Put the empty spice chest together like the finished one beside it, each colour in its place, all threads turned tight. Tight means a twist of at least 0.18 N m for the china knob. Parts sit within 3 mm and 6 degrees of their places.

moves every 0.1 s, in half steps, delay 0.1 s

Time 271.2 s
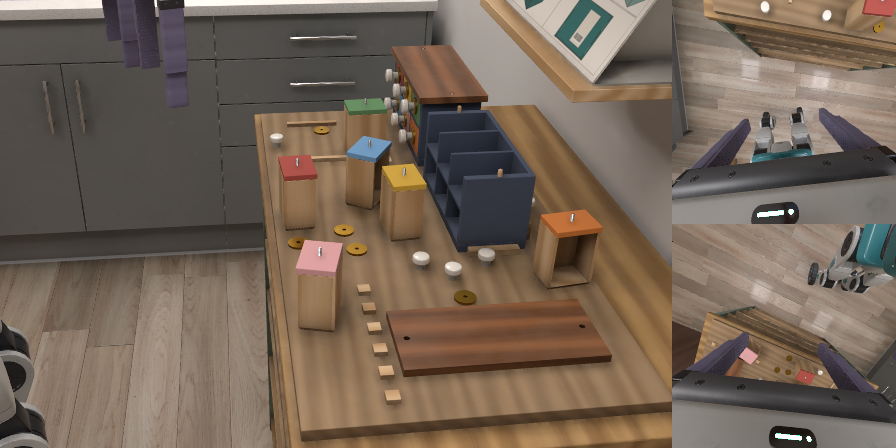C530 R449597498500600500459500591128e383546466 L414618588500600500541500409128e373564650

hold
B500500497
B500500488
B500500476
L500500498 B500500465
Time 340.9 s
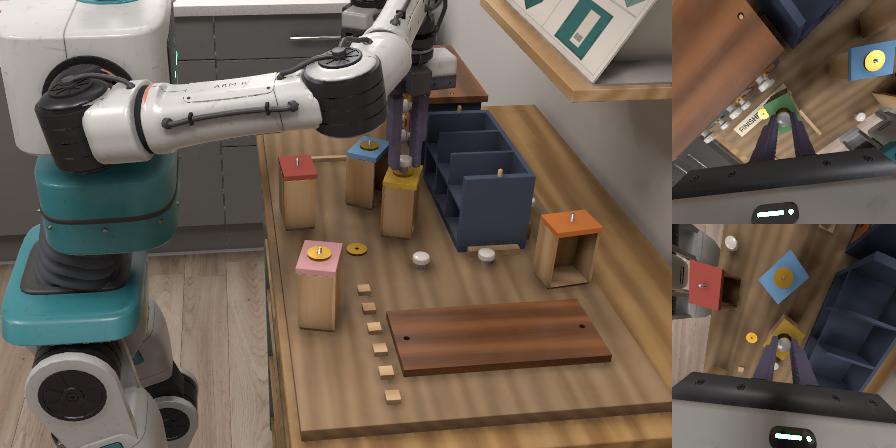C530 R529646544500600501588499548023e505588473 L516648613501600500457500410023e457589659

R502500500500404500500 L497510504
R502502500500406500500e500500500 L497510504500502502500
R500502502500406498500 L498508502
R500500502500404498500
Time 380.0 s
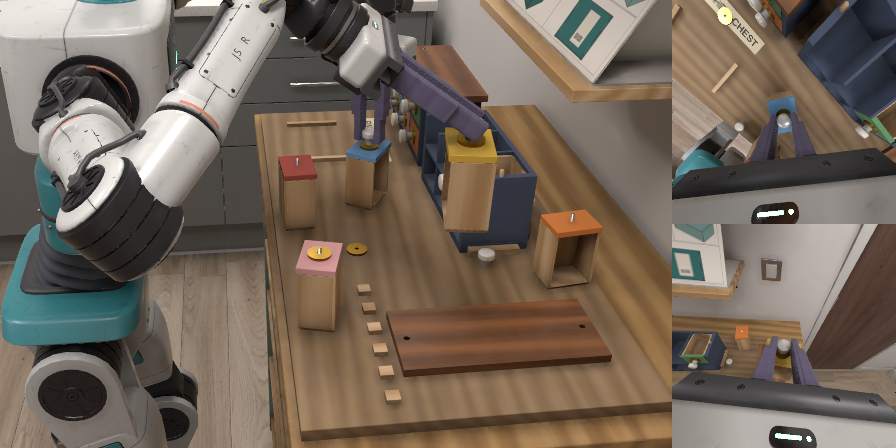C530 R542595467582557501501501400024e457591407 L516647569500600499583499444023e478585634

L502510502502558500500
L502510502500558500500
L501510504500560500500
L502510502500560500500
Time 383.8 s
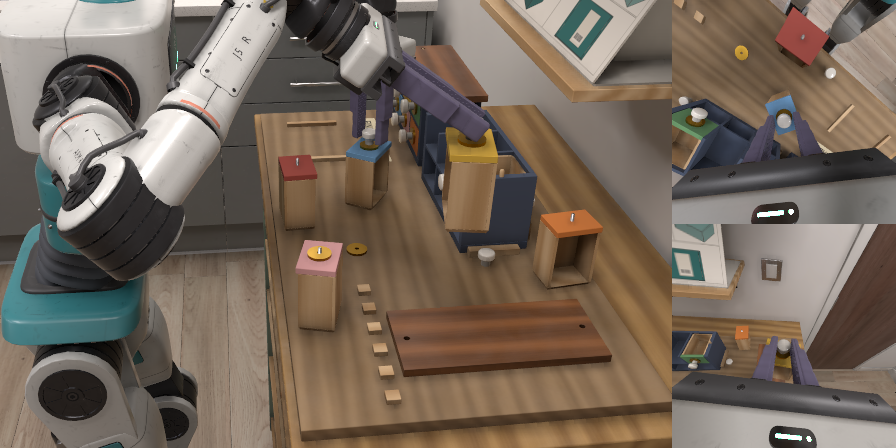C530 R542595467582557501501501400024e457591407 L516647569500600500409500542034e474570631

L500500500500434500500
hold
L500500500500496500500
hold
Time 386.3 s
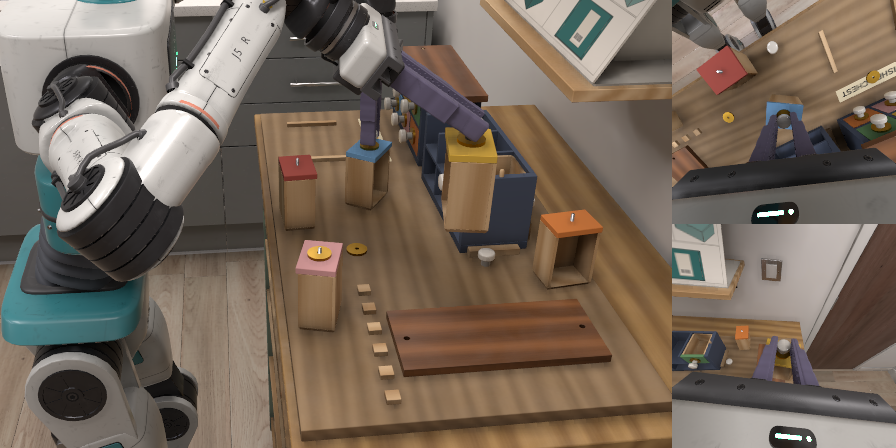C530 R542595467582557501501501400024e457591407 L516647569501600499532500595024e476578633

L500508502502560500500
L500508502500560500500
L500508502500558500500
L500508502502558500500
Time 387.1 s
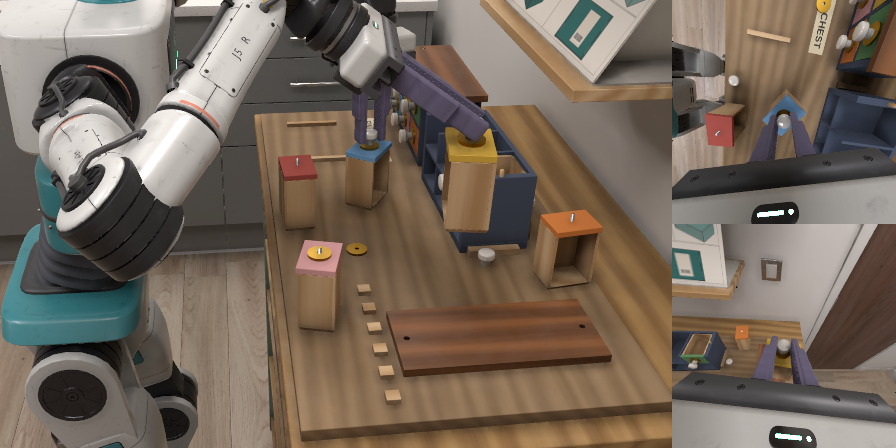C530 R542595467582557501501501400024e457591407 L516647569500600499594500534024e478582634

L500508502502560500500
L500508502502558500500
L500508502500558500500
L500508502500560500500
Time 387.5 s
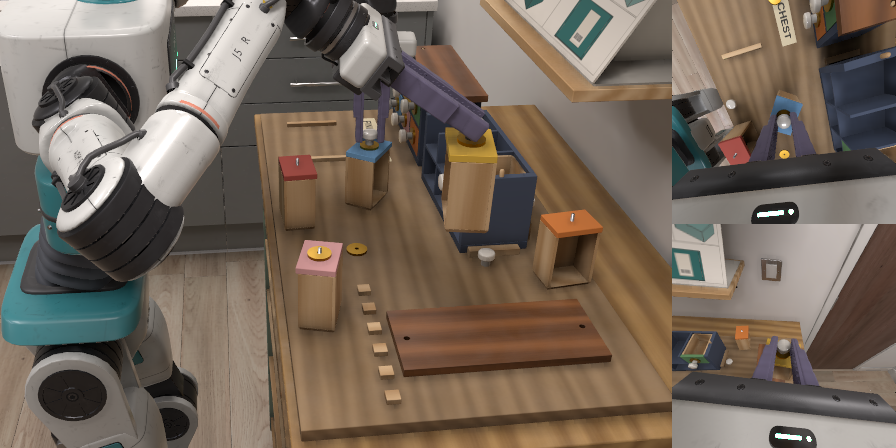C530 R542595467582557501501501400024e457591407 L516647569500600499600500490024e478583634

L500508502500560498500
L500508502500560500500
L500508502500560500500
L500508500502560500500
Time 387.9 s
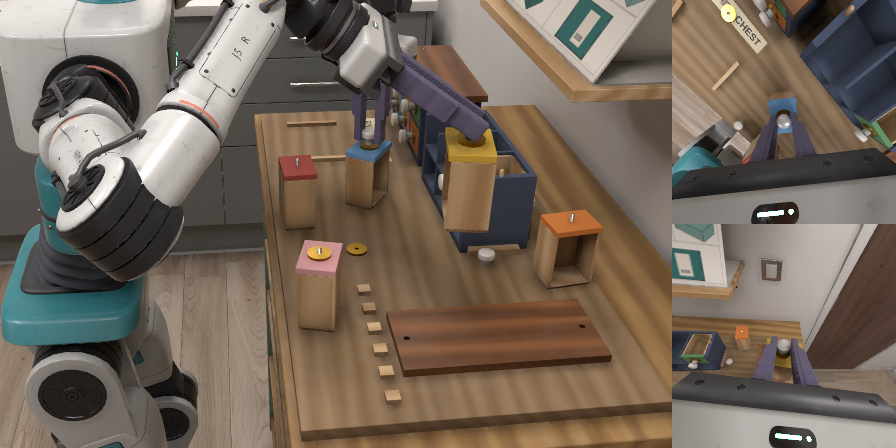C530 R542595467582557501501501400024e457591407 L516647569500600499585500448024e478585634

L500508500500560500500
L500508502500558500500
L500508502500558498500
L500508500500560500500e500502502
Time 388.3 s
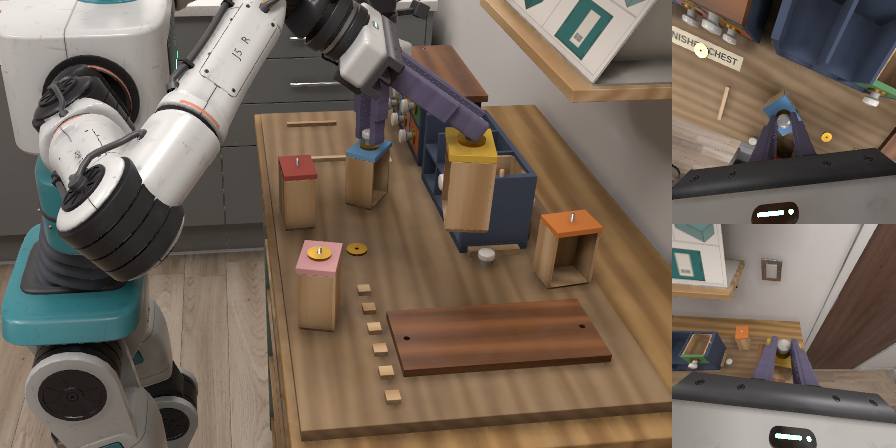C530 R542595467582557501501501400024e457591407 L516647569500600500555500416024e479587634

L500508500500560500500
L500508500500560500500
L500506500500560500500
L500506500500560500500
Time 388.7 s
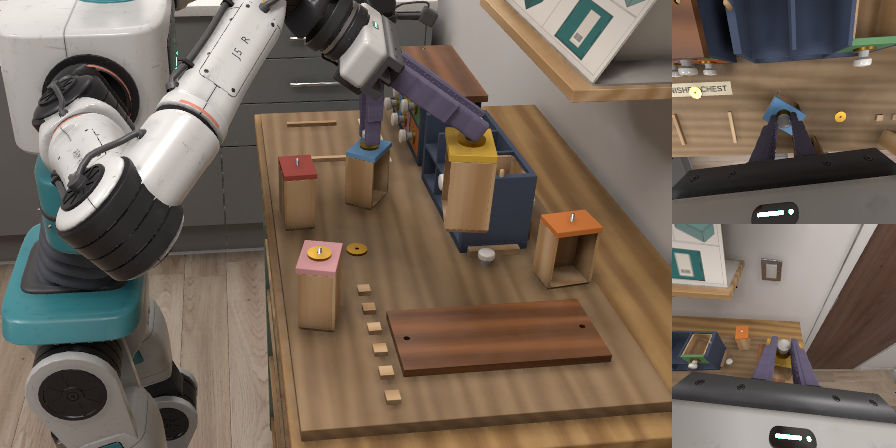C530 R542595467582557501501501400024e457590406 L516647569500600500513500401024e479587634

L500504500500560500500
L500502502500556500511
L500502502500534500500
hold
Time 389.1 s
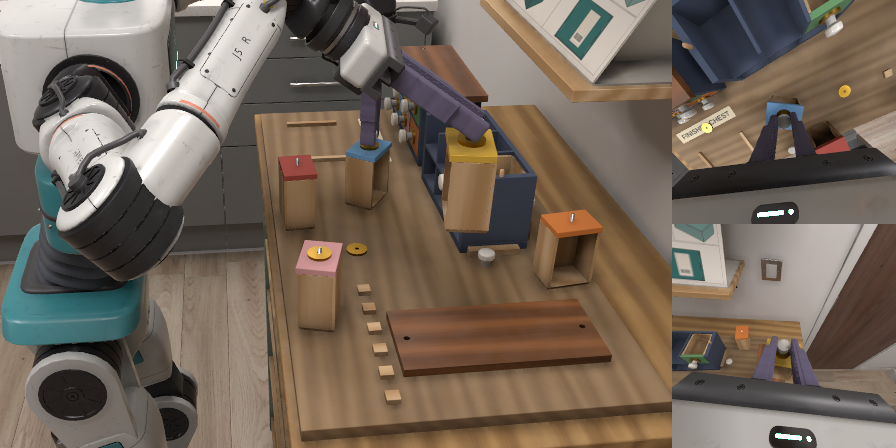C530 R542595467582557501501501400024e457591406 L516647569500600500476500403024e479588634

L500502500500502500500
hold
hold
hold
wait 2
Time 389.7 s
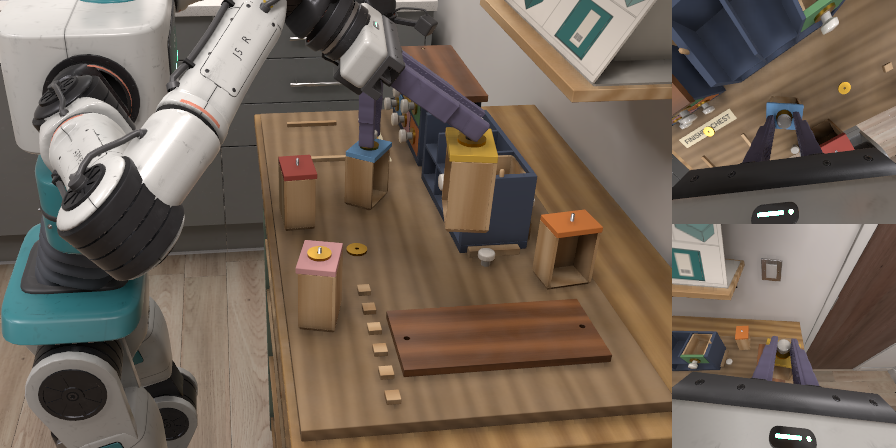C530 R542595467582557501501501400024e457590407 L516647569500600500475500403035e479588634

L500498500500452500500
L500496500500402500500
L500498500500386500500e496484501
L500500500500386500500
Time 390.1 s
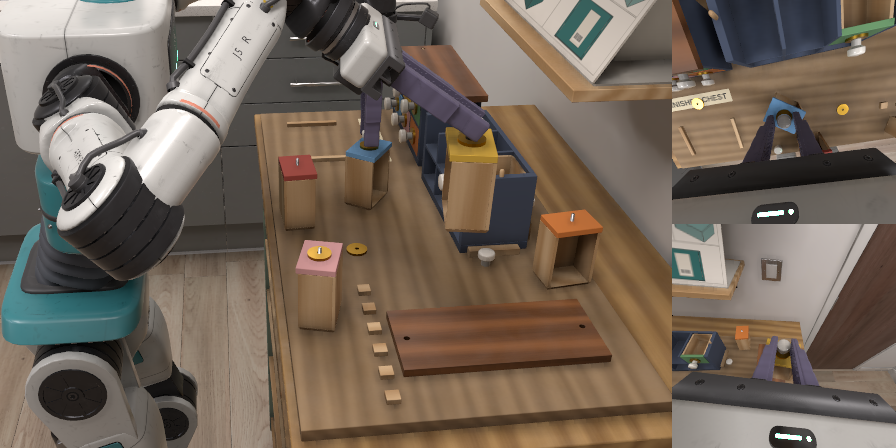C530 R542595467582557501501501400024e457590407 L516647569500600500532500405035e479586634

L500500500500386500500
L500500500500386500500
L500500500500384500500e493484503
L500500500498384500500
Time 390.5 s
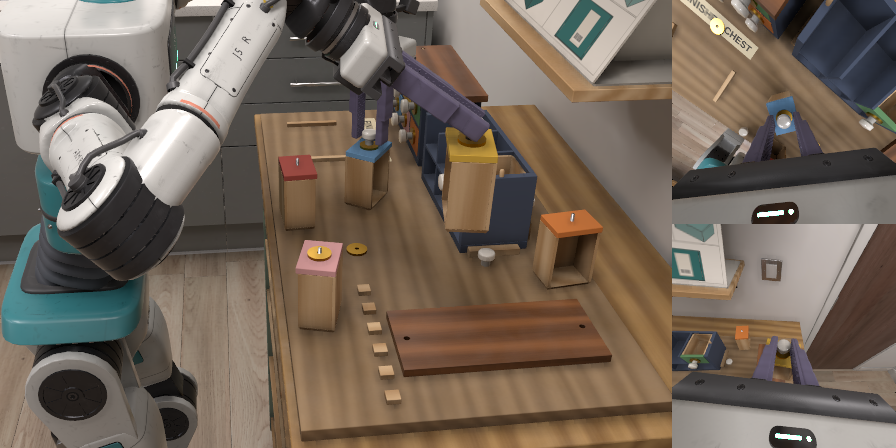C530 R542595467582557501501501400024e457591407 L516647569500600500593500464035e478584633

L500500500498386500500
L500500502500386500500
L500500500500386500500
L500500498500386500500e494480499
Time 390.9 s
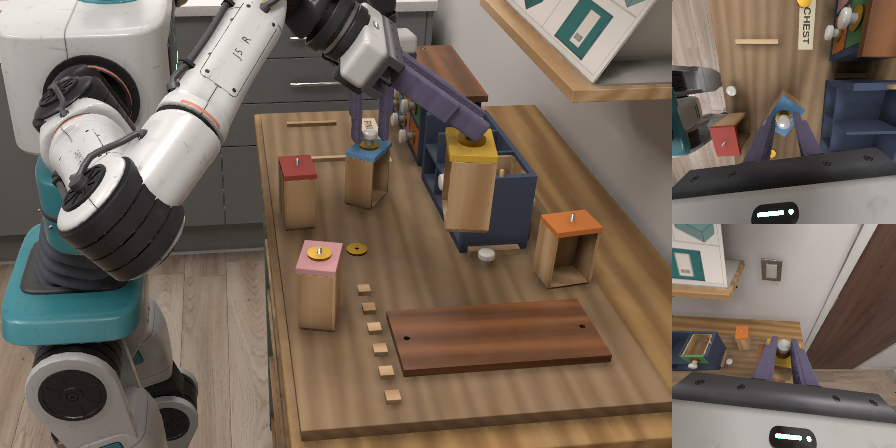C530 R542595467582557501501501400024e457591407 L516647569500600500588500548035e477581634

L500500500500384500500
L500498500500384500500
L500500500500386500500
L500500500500386500500
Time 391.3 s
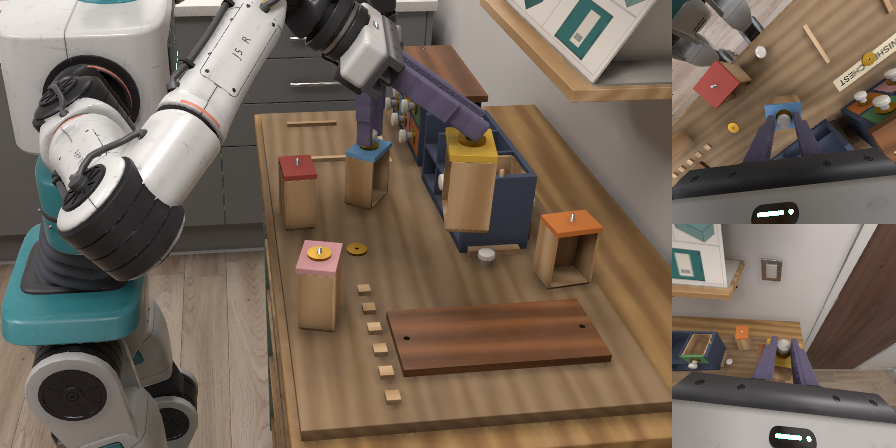C530 R542595467582557501501501400024e457591407 L516647569500600500520500598035e476577633

L500500500500386500500e495478493
L500500500500386500500
L500500500500384500500
L500500500500384500500
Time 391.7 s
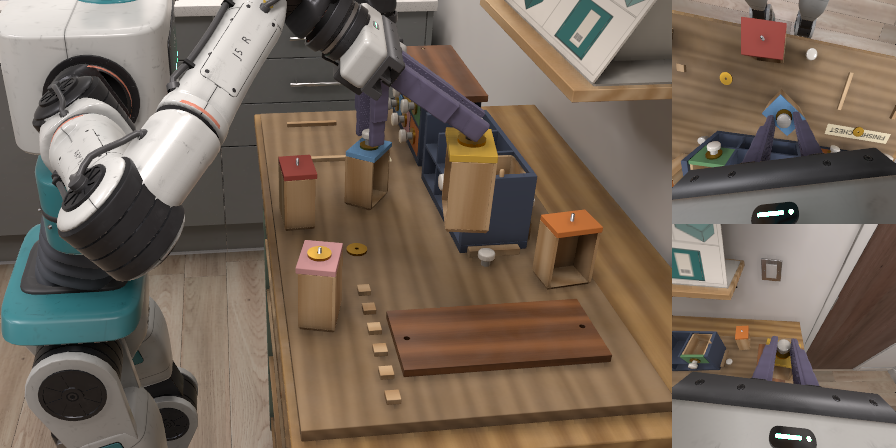C530 R542595467582557501501501400024e457591407 L516647569500600500437500578035e475573632

L500500500500386500500e491474493
L498500500500394500465
L498500500500434500500
L500500500500478500500
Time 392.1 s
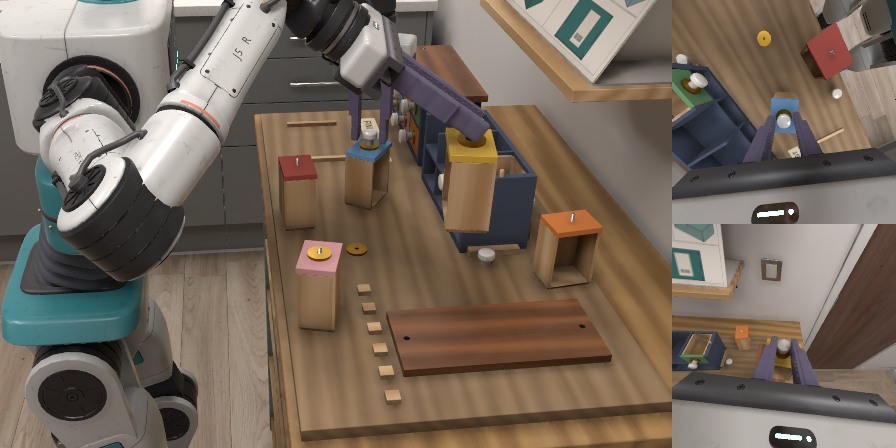C530 R542595467582557501501501400024e457591407 L516647569500600500402500517024e474568630

hold
hold
hold
L500502500500524500500
L500504500500550500500
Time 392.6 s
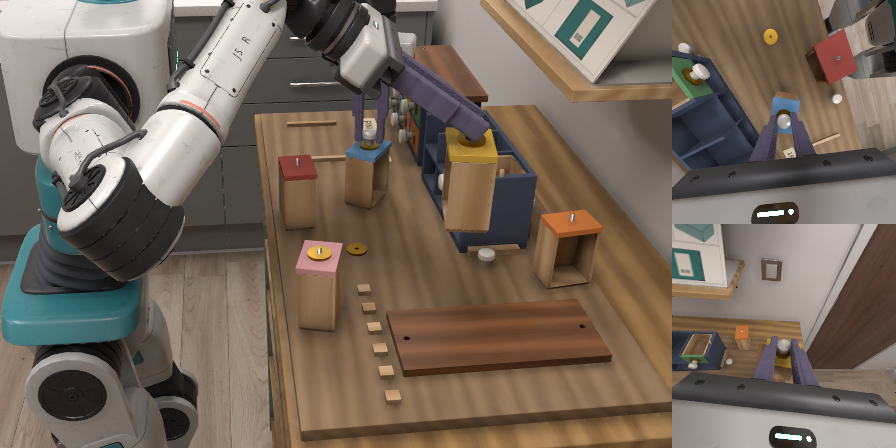C530 R542595467582557501501501400024e457591407 L516647569500600500402500518023e474569630

L500506500500558500500
L500510502500560500500
L500510502500560500500
L500510500500560500500
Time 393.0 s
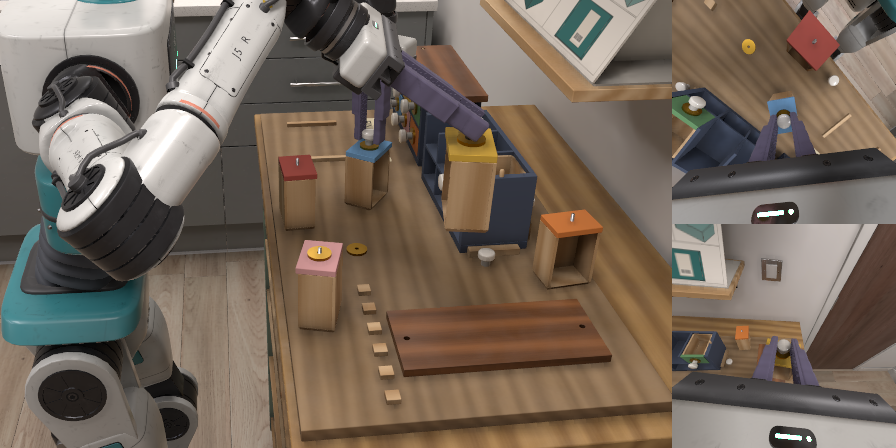C530 R542595467582557501501501400024e457591407 L516647569500600500419500558023e475572631

L500510500500560500500
L500510502500558500500
L500510502500558500500
L500510500500560500500
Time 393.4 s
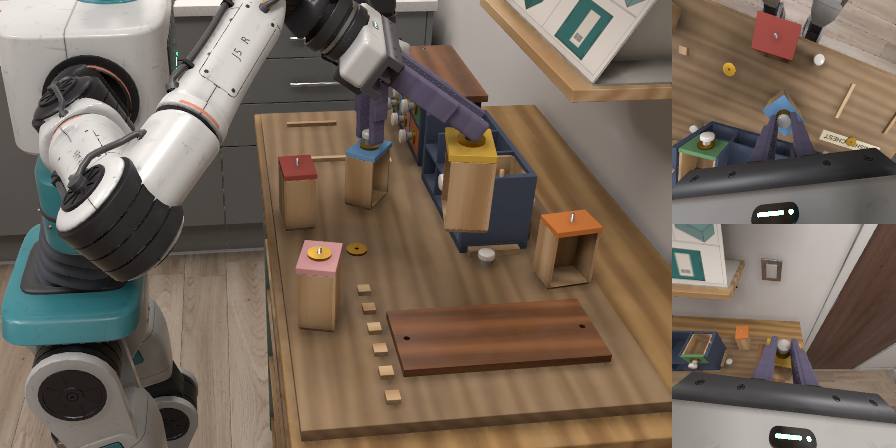C530 R542595467582557501501501400024e457591407 L516647569500600500452500588023e476574632

L500510500500560500500
L500510502500560500500
L500510502500560500500e501508504
L500510502500560500500
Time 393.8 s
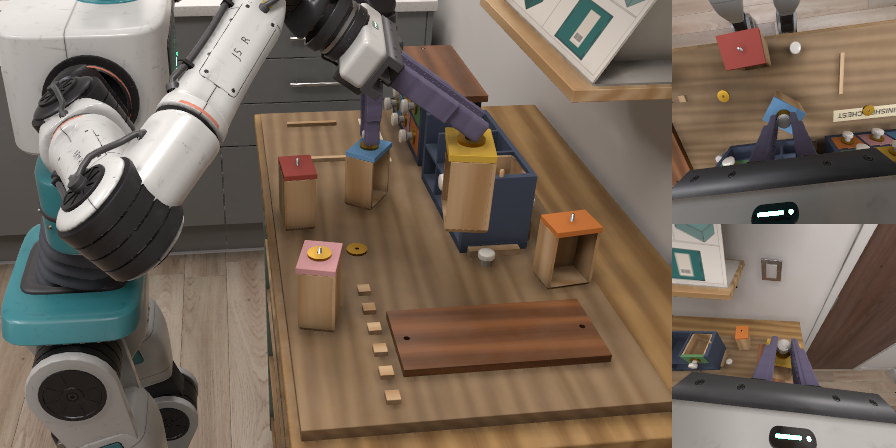C530 R542595467582557501501501400024e457591407 L516647569500600500495500600023e476576632

L500510502500560500500
L500510502500560502500
L500510502500560502500
L500510502500558500500
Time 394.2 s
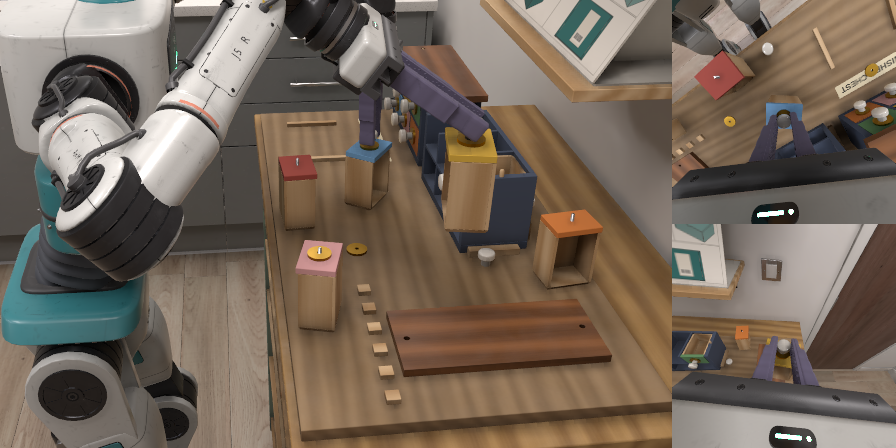C530 R542595467582557501501501400024e457591407 L516647569500600500539500592023e477578633

L500510502500558500500
L500510502500560500500
L500510502500560500500
L500510502502560500500
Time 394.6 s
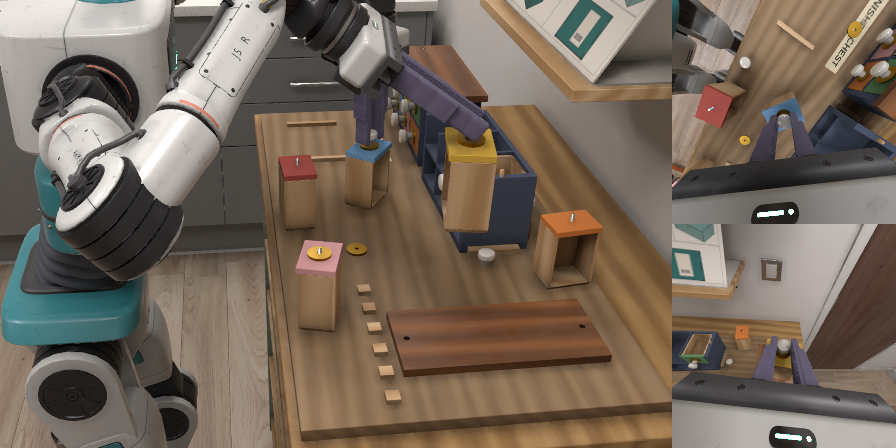C530 R542595467582557501501501400024e457591407 L516647569501600499575500566023e477580634

L500510500502560500500
L500510502500560500500e502506500
L500508502500560500500
L500508502502560500500
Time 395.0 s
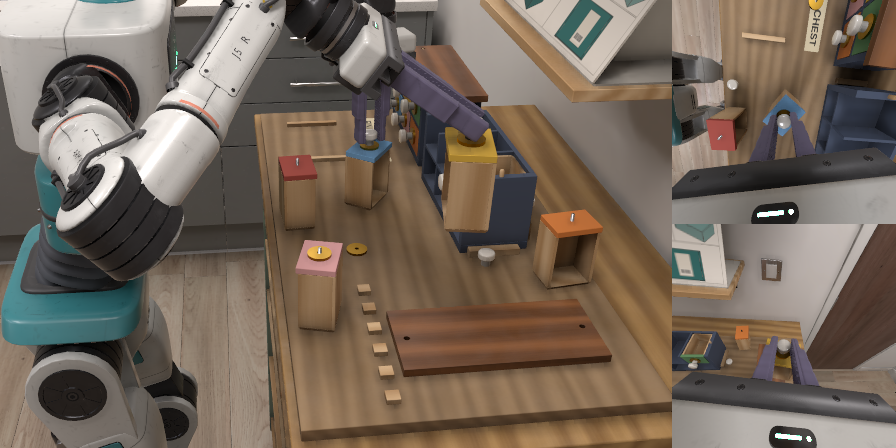C530 R542595467582557501501501400024e457590407 L516647569500600499596500527023e477581634

L500508502502560500500
L500508502500558500500
L500508502500558500500
L500508500502560500500
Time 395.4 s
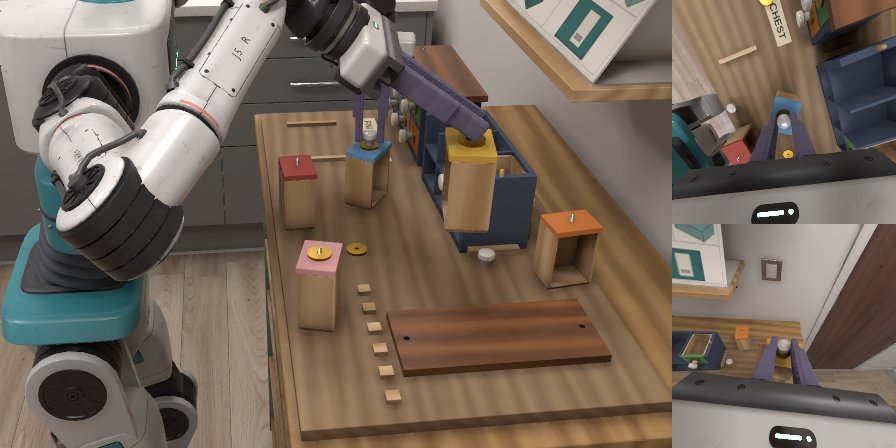C530 R542595467582557501501501400024e457590407 L516647569500600499599500483023e478583634

L500508500502560500500
L500508502500560500500
L500508502500560500500
L500508500500560500500
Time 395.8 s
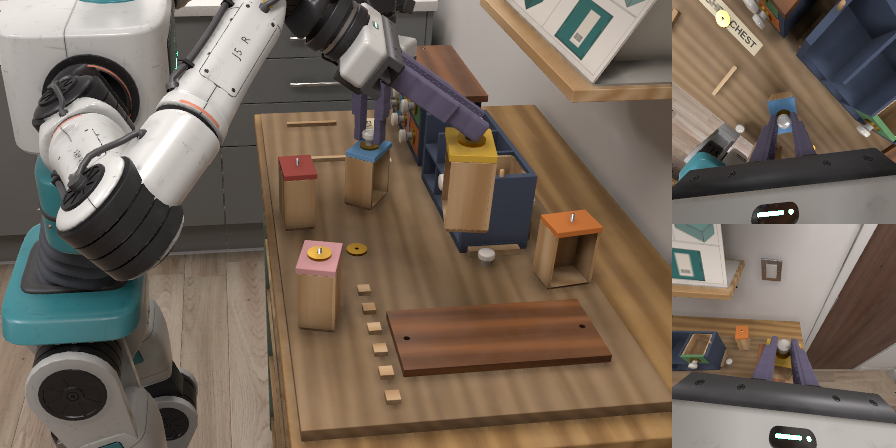C530 R542595467582557501501501400024e457590407 L516647569500600499581500442023e478585634

L500508500500560500500
L500508502500560500500e500502500
L500508502500560500500
L500508500500560500500
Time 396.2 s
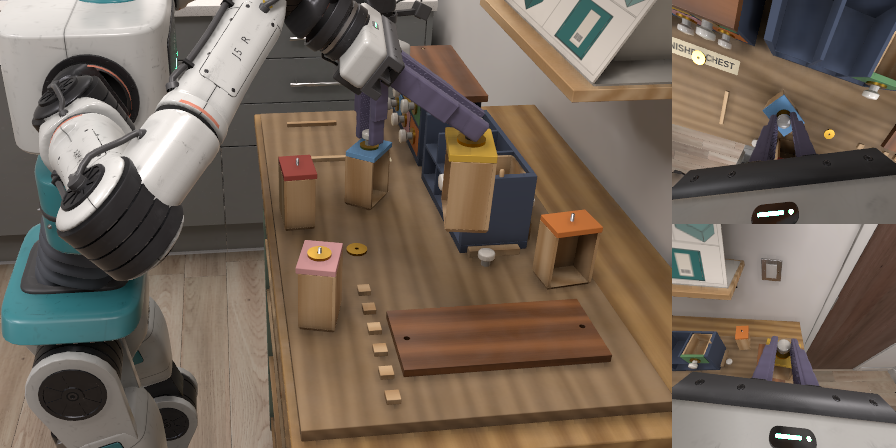C530 R542595467582557501501501400024e457591407 L516647569500600500548500412023e478586634

L500508500500558500500
L500508500500558500500
L500508500500560500500
L500506500500560500500
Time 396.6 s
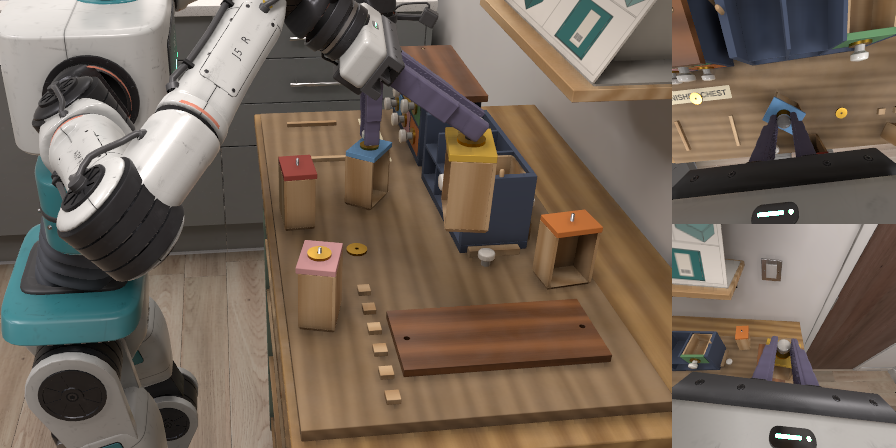C530 R542595467582557501501501400024e457591407 L516647569500600500506500400023e479587634

L500504502500560500500
L500502502500556500511
L500502500500534500500
L500502500500512500500
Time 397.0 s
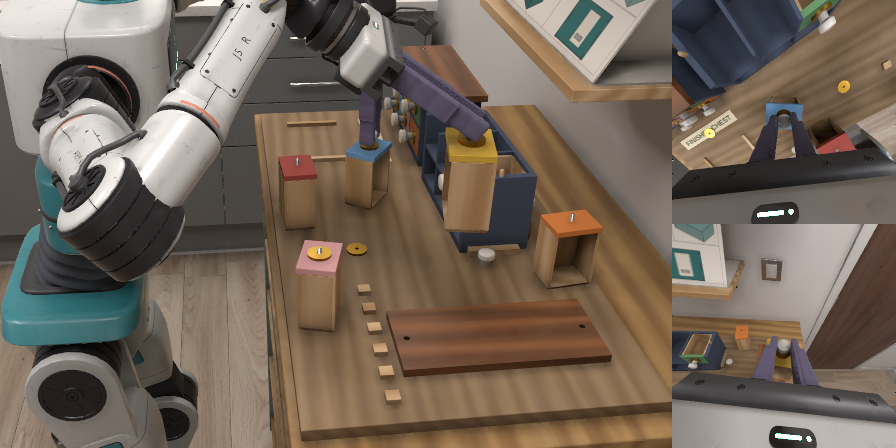C530 R542595467582557501501501400024e457591407 L516647569500600500465500406023e479589634

hold
hold
hold
hold
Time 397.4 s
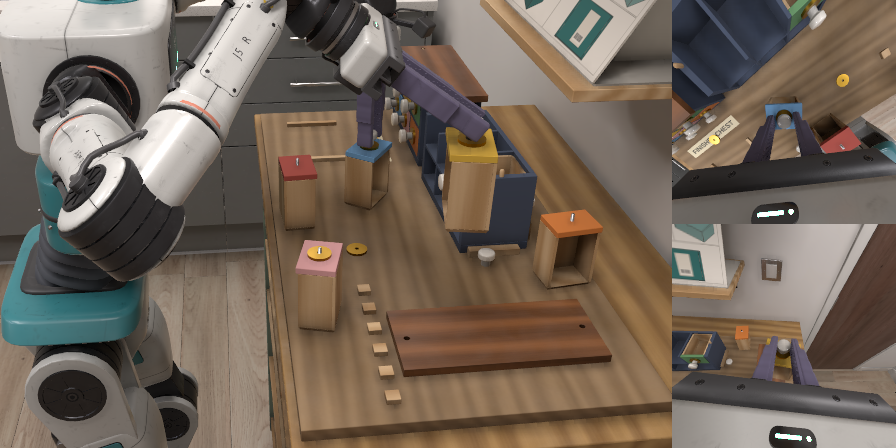C530 R542595467582557501501501400024e457591407 L516647569500600500463500407034e479589634

hold
L500498500500452500500
L500496500500404500500e498484498
L500498500500388500500
L500500500500386500500
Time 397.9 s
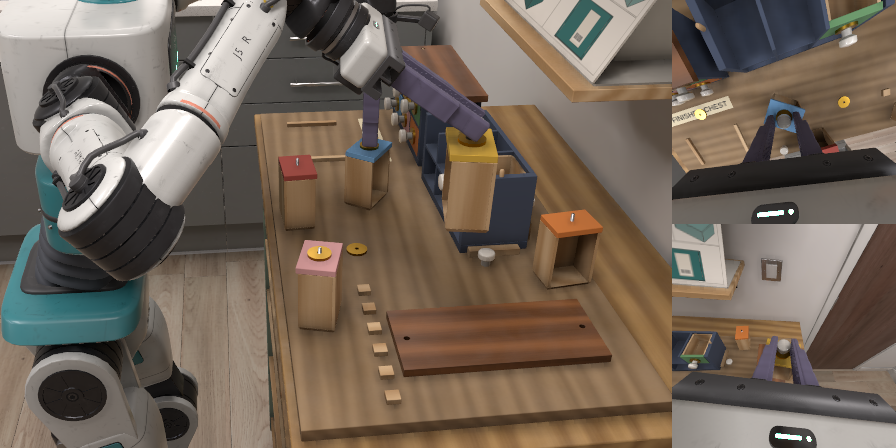C530 R542595467582557501501501400024e457591407 L516647569500600500519500402034e479587634

L500500500500384500500
L500498500500384500500
L500500500500386500500e496482499
L500500500500386500500
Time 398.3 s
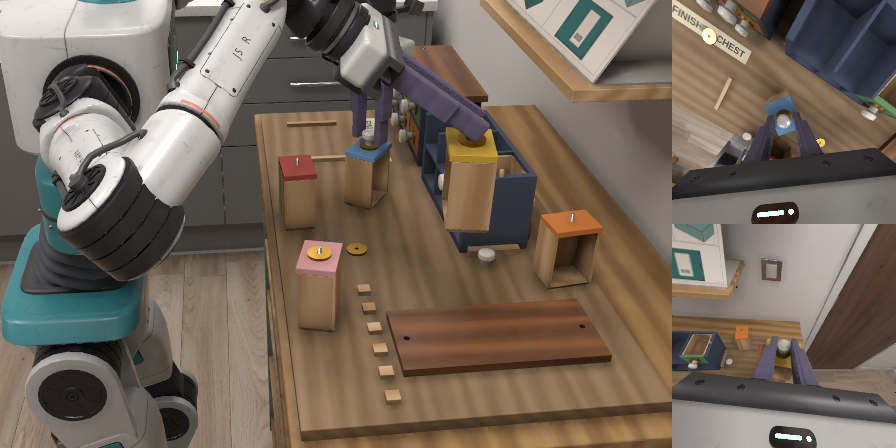C530 R542595467582557501501501400024e457591407 L516647569500600500588500452034e478584634

L500500500500386500500
L500500500500386500500
L500500500500384500500
L500500500498384500500e494480499
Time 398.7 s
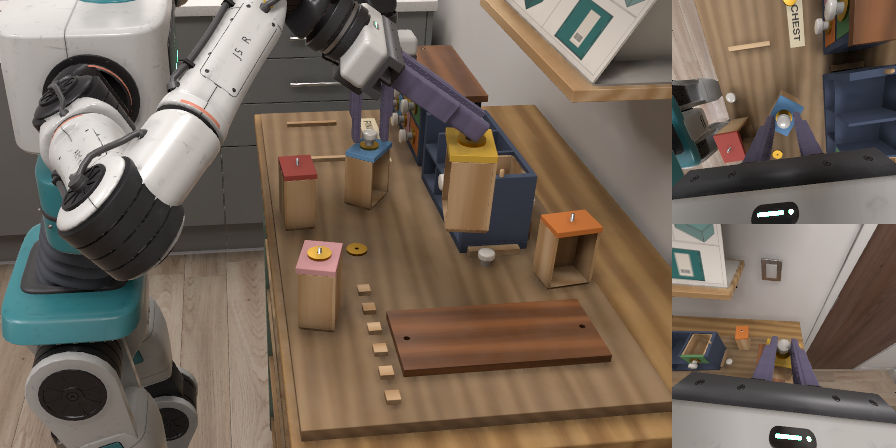C530 R542595467582557501501501400024e457591407 L516647569500600500593500536034e478581633

L500500500498386500500
L500500502500386500500
L500500500500386500500
L500500500500386500500
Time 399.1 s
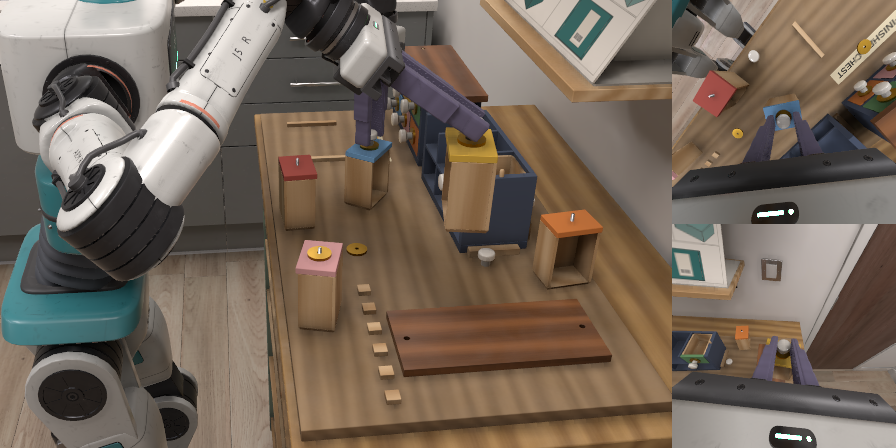C530 R542595467582557501501501400024e457591407 L516647569500600500532500595034e476577633

L498500500500384500500e495478493
L500500500500384500500
L500498500500386500500
L500500500500386500500
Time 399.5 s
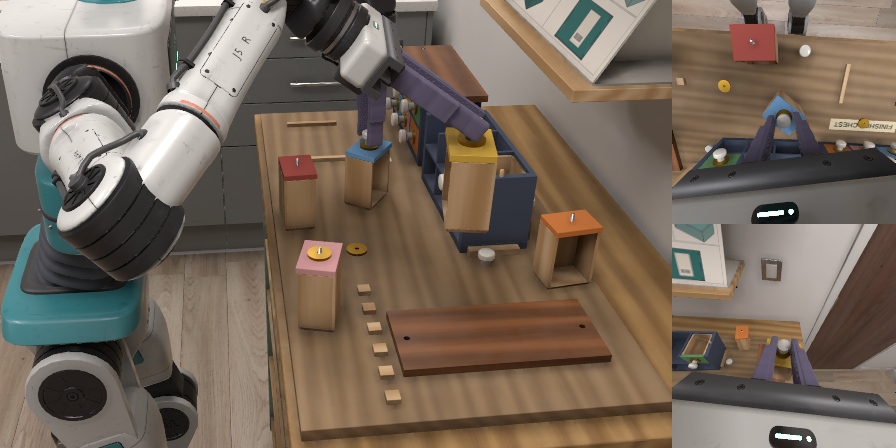C530 R542595467582557501501501400024e457591407 L516647569500600500448500585034e475573632

L500500500500386500500
L500500500500394500465e493476491
L500500500500434500500
L500500500500476500500
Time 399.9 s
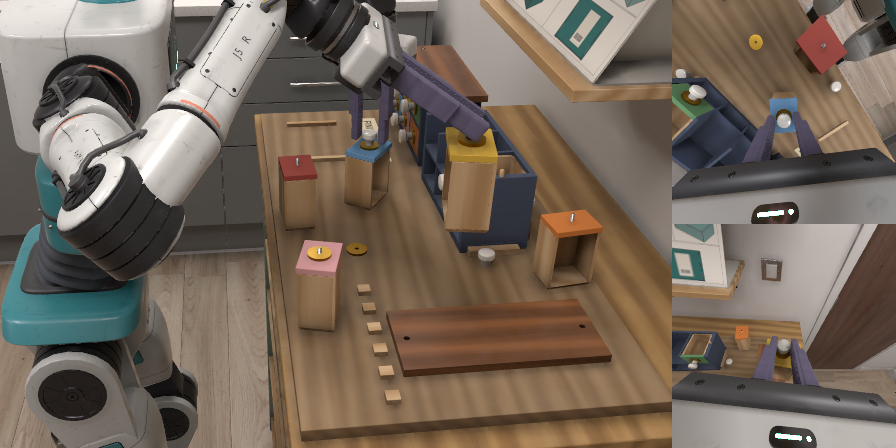C530 R542595467582557501501501400024e457591407 L516647569500600500405500530034e474569630

L500500500
hold
hold
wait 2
L500510500500550500500
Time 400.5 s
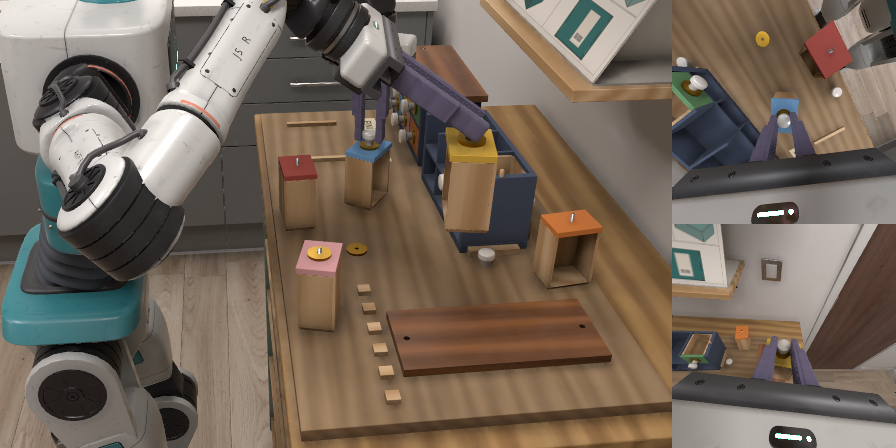C530 R542595467582557501501501400024e457591407 L516647569500600500404500528023e474569630

L500518500500598500500
L500520500500614500500
L500520500500616502500
L500520500500618502500e507524505
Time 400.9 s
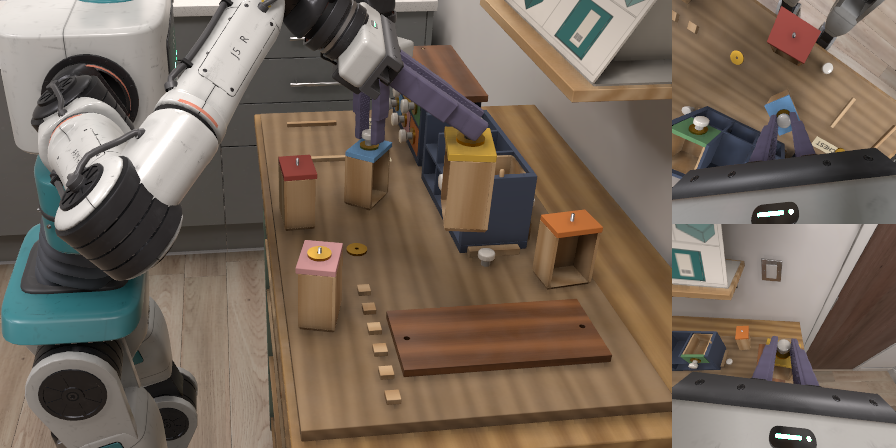C530 R542595467582557501501501400024e457591407 L516647569501600500443501583023e476574632

L498520502500618500500
L498520502500616500500
L500520502502616502500
L500520502502618502500
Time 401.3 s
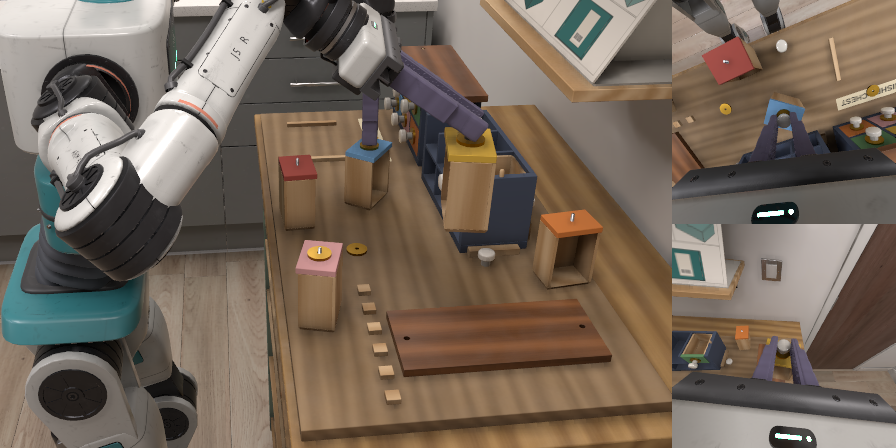C530 R542595467582557501501501400024e457591406 L516647569501600499527500596023e476577633

L500520502502618500500
L500522502502616500500e503520505
L500520502502616500500e504518503
L500520502502618500500e503520505
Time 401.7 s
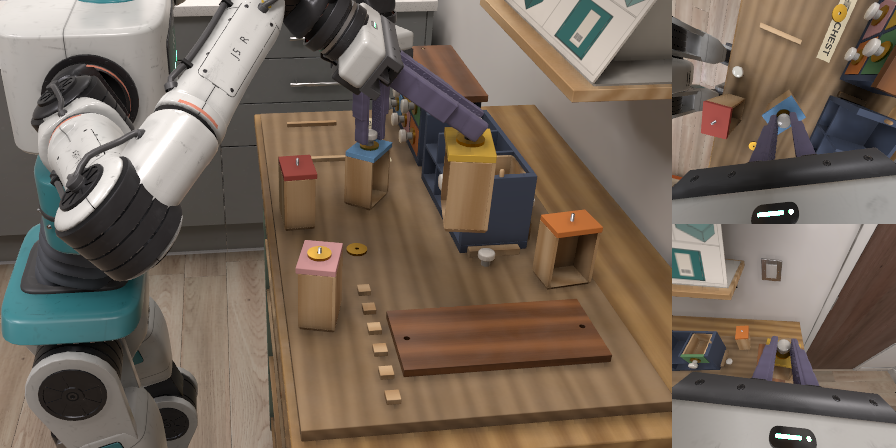C530 R542595467582557501501501400024e457591407 L516647569501600499591500540023e477581634

L500520502502618500500e506522501
L500520502502616500500e506522501
L500520502502616500500e506520499
L500520502502618500500e504520503
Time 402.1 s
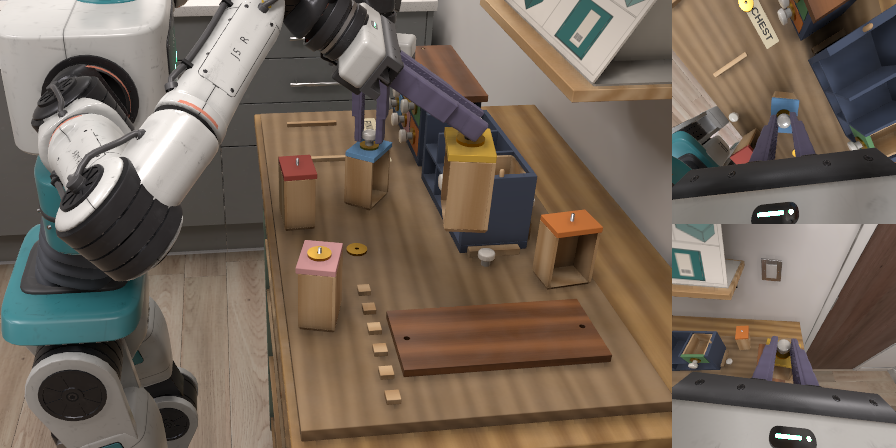C530 R542595467582557501501501400024e457591407 L516647569501600499590499455023e478584634

L500520502502618500500e504518501
L500520502502616502500
L500520502502616502500
L500520502502618502500
